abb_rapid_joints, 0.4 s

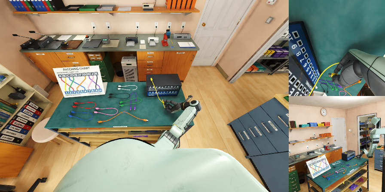R joints 75 29 67 51 -107 94, 430 -457 941, 90 43 -4, -10 11 -99, 0, tips 20 43 149, 21 69 151, 9 53 77, -13 51 69. Torso joints 703. Base. Head -31 52. Camera 95 -39 1676, 53 -32 -79, -51 -86 0
MoveAbsJ [75.1,28.7,66.9,50.9,-106.8,93.9], vmax, fine, tool0;
g_MoveTo 0.0;
Set_thumb [19.6,42.7,149.0];
Set_index [21.4,69.0,151.1];
Set_middle [8.6,53.4,77.3];
Set_ring [-13.4,50.7,69.2];
Set_torso [703.2];
Set_base [0.0,0.0,0.0];
Set_head [-30.9,52.0];

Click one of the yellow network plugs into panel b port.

MoveAbsJ [70.9,29.6,62.7,50.6,-100.8,95.0], vmax, fine, tool0;
Set_thumb [20.2,50.0,147.0];
Set_index [23.4,59.0,148.1];
Set_middle [8.6,53.4,78.5];
Set_ring [-13.4,50.6,69.5];
